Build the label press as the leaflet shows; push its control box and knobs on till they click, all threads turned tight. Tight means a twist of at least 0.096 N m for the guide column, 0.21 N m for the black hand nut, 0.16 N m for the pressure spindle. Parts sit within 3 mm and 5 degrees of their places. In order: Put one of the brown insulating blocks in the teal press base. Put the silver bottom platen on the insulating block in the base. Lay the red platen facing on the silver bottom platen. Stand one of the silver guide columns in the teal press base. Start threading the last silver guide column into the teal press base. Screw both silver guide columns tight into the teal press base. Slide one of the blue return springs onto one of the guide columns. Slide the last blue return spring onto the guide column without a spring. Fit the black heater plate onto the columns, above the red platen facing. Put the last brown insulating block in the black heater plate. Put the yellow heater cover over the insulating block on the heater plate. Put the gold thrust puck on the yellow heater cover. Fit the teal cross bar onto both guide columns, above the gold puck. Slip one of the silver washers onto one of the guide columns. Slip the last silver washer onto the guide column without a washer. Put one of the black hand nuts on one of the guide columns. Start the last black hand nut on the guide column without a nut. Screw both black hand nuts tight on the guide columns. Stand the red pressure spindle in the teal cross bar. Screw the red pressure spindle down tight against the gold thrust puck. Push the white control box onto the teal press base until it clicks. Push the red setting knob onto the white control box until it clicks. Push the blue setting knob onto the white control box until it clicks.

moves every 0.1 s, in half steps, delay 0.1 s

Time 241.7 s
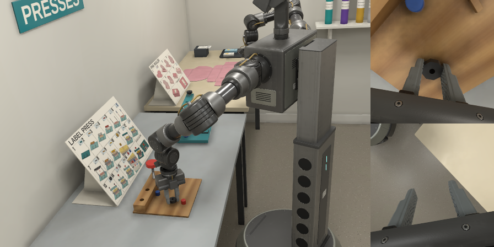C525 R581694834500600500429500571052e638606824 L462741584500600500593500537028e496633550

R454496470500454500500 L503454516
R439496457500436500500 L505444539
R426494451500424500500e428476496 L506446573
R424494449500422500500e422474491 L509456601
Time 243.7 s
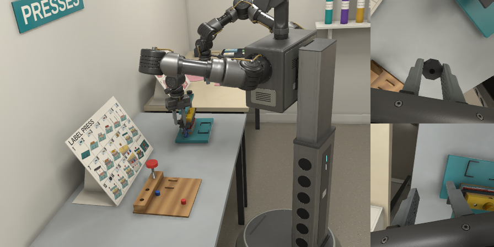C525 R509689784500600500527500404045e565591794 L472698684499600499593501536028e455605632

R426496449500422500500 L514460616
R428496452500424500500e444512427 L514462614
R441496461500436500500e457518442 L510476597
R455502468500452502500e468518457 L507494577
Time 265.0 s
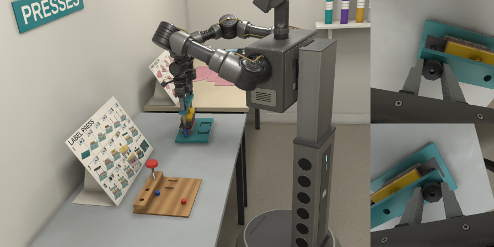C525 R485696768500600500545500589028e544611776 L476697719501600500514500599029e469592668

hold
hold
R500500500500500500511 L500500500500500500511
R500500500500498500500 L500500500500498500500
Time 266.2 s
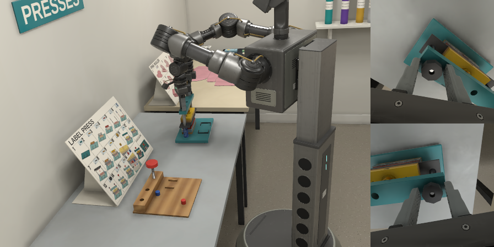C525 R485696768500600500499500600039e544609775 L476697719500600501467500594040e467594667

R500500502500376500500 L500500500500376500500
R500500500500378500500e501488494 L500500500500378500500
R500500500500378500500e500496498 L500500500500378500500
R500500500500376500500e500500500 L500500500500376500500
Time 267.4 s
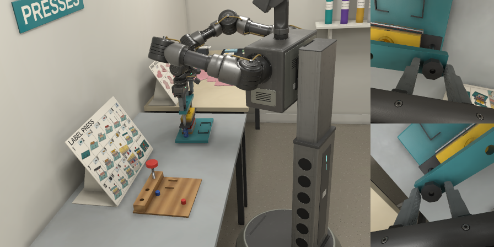C525 R485697768501600500455500410039e544604773 L476697719499600500486500401040e462604665

R500500500500378500500e500498500 L500500498500376500500e504496502
R500498500500376500500e500500500 L500498500500376500500
R500498500500376500500e502498500 L502500500500378500500e498504500
R500500500500378500500e502496500 L502500500500378500500e502498502
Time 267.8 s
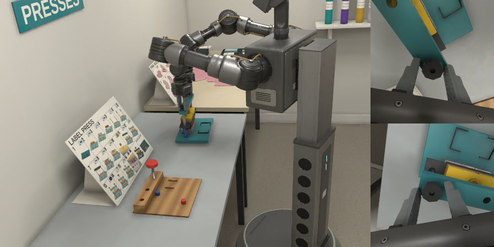C525 R485696768501600500541500409039e544604773 L476697719499600500568500427040e462605665

R500500500500378500500e502496500 L500500500500378500500
R502500500500378500500e502500502 L500500500500378500500e500500500
R500500500500378500500 L500500500500378498500e500496498
R500500500500384500500 L502498500500384500500
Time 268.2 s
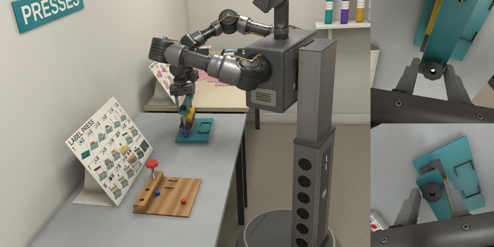C525 R485697768500600500597500475039e544604773 L476697719500600499600500507040e462605665

R500498500500428500500 L500498500500426500500
R502500500500472500500 L500500500
hold
hold
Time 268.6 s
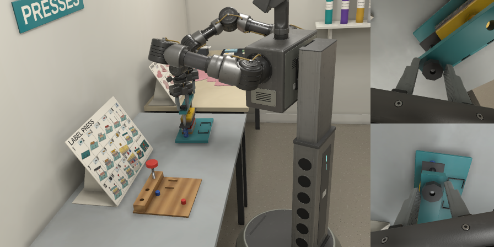C525 R485697768500600501598500518039e544601771 L476697719501600500587500549040e462606664

R500498500 L500500500500500500500
hold
hold
R500498500
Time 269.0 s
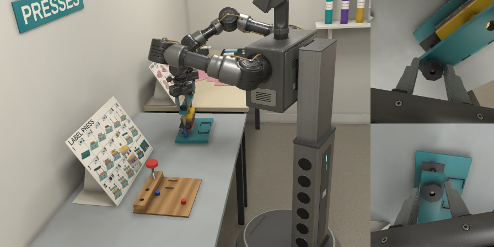C525 R485696768500600500598500518039e545601771 L476697719501600499587500549040e462606664

hold
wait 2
R502500500500500500485 L502500500500502500485
R500500500500502500500
hold
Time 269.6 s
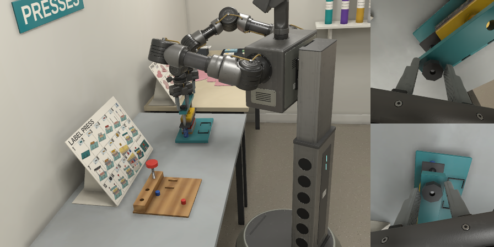C525 R485696768500600501598500518039e545600771 L476697719501600500588500548040e462606664

R500500498500504500500 L500498500500504500500
R500500498500518500500 L500498500500520500500
R500500498500540500495 L500500500500540500500
R500500498500574500500 L500500500500574500495e508480505
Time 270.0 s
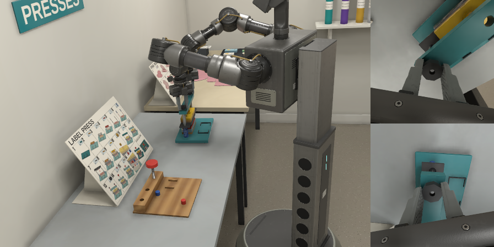C525 R485696768500600501599500512029e545601771 L476697719501600499590500543029e462606664

R500500498500604500500 L500500500500604500500
R500500498498618500500 L500500500500618500500
R500500498498620500500 L498500500500620500500
R500500498500620500500 L498500500500622500500e510478505
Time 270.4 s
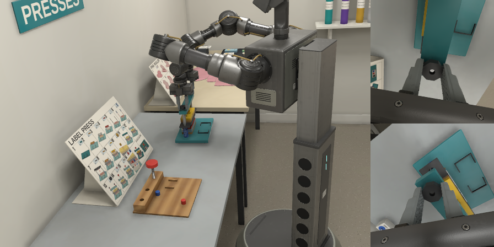C525 R485696768500600501579500439029e544605774 L476697719500600499594500467029e463602665

R500500498500622500500 L498500500500624500500
R500500498500622502500e499512506 L498500500500622500500
R498500498500624502500e500500502 L498500500500622500500
R498500498500622500500e500502500 L498500500500622500500
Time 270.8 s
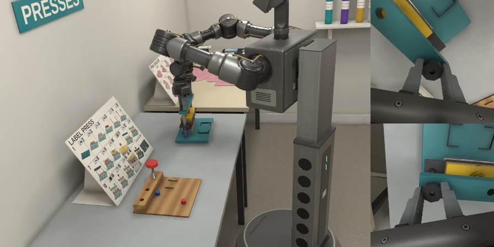C525 R485696768500600500503500400029e544610775 L476697719500600499534500406029e465598666

R498500500500620500500e502502502 L498500500500622500500
R498500500500620502500e502498502 L498500500500622500500e504490500
R498500500500622502500e502500504 L498500500500622500500
R498500500500624500500e502500502 L498500500500624500500e502494498
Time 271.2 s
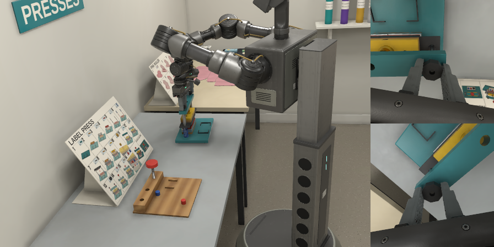C525 R485696768501600500425500434029e544610775 L476697719500600500449500414029e467595667

R498500500500622500500e502498502 L498500502500622500500e496504496
R498500500500620500500e502498502 L498500502500622500500
R498500500500622500500e502500504 L498500502500624500500e498500498
R500500500500622502500e502498504 L500500502500624500500
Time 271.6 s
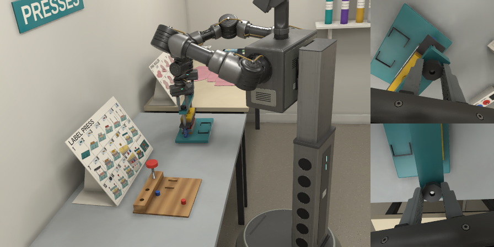C525 R485696768500600499401501516029e544610775 L476697719500600500401500485029e467594667

R500500500500622500500e502502504 L500500502500622500500e498502496
R500500500500624500500e500502502 L500500500500624500500e494508496
R500500500500622500500e500498500 L500500500500622500500
R500500500500622500500e500496500 L500500500500622500500e500500500
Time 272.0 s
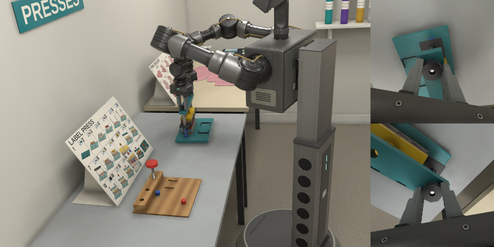C525 R485696768500600499450500586029e544611776 L476697719500600500426500567029e467595667

R500500500500622500500e500502500 L500500500500624500500
R500500500500622500500e498504500 L500500500500622500500
R500500500500614500500 L500500500500614500500
R500500500500574500500 L500500500500574500500
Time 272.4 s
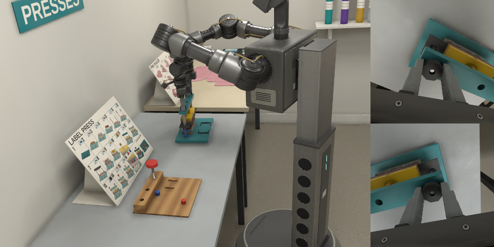C525 R485697768500600500534500594029e544611776 L476697719501600500504500600029e468593668

R500500500500528500500 L500500500500530500500
hold
hold
hold
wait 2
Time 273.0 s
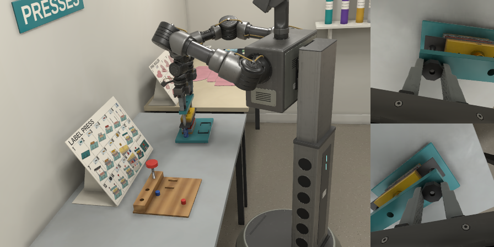C525 R485697768500600500554500584029e544612777 L476697719501600500527500596029e469592668

R500502500
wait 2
R500502500500500500511 L500500500500498500511
hold
R500502500500498500500 L500500500500498500500
R500500500500492500500 L500498500500492500500
R500498500500470500500 L500498500500460500500
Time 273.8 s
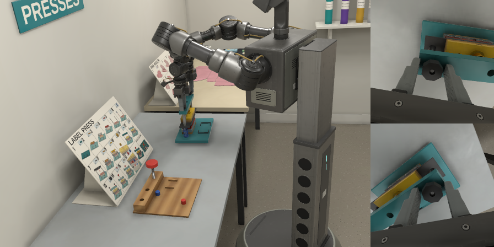C525 R485697768500600500553500585040e544613777 L476698719501600500526500597040e469592668

R500498500500444500500 L500500500500422500500
R500500500500414500500e501478492 L500500500500396500500
R500500500500392500500 L500500500500384500500
R500500500500380500500 L500500500500380500500
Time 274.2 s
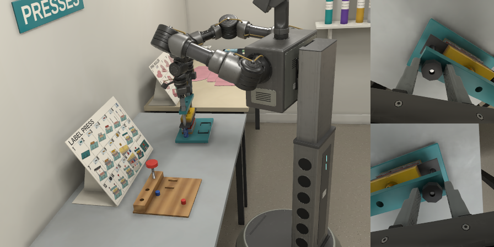C525 R485697768500600500527500596040e544610776 L476697719500600500488500599040e467595667

R500500500500376500500 L500500500500376500500
R500500500500378500500 L500500500500376500500
R502498500500378500500e501486494 L500500500500378500500
R500498498500376500500e500498498 L500500500500378500500
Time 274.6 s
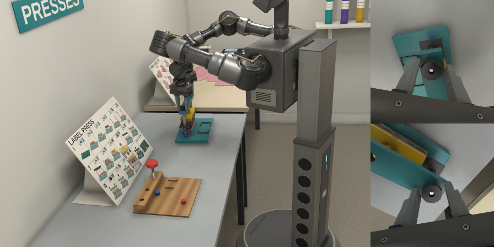C525 R485697768500600499436501577040e544605774 L476697719500600501411500545040e464600665

R500500498500376502500e500498500 L502500500500376500500
R500502500500378500500e500502500 L502500500500376500500
R500498500500376500500e500498498 L500500500500376500500
R500500498500376500500e500498498 L500500498500378500500
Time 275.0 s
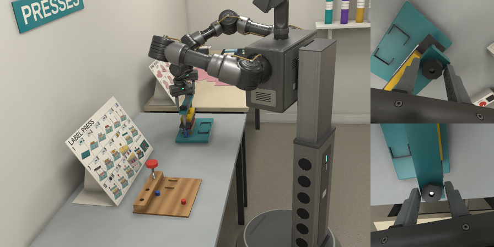C525 R485697768500600499400500498040e544605773 L476697719500600501409500459040e463604664

R500500500500378500500e500496500 L500500498500378500500e504498502
R502500500500378500500e500500500 L500500500500378500500
R502500500500376500500e500500500 L502498500500376500500e504496504
R502500500500376500500e502500502 L502500500500376500500e504494504
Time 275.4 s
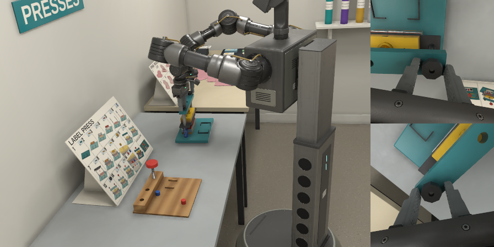C525 R485697768501600500438500421040e544604773 L476697719499600500474500403040e462605664

R500500500500378500500e502500502 L500500500500386500500
R500500500500378500500e502502502 L500500498500428500500
R500500500500378500500e502500502 L500500500500472500500
R500498500500378500500e502498502
